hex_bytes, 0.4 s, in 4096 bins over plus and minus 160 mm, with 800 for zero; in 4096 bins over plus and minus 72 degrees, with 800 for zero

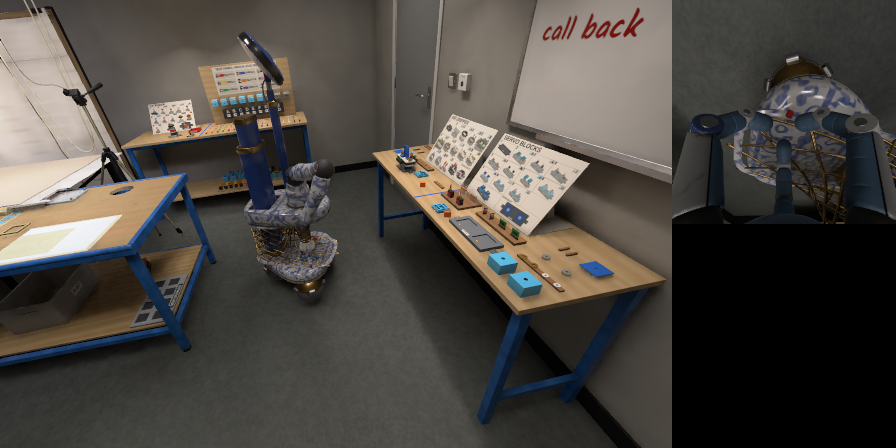R -243 1021 1283, 1 99 11, -89 -5 45, 28, tips 0 -22 133, 19 11 133, -19 11 133. Base. Camera 1392, -5 53 85, 100 9 0

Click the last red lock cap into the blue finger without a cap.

7A38748C2803804899CD2800800800800800800800800800800800800
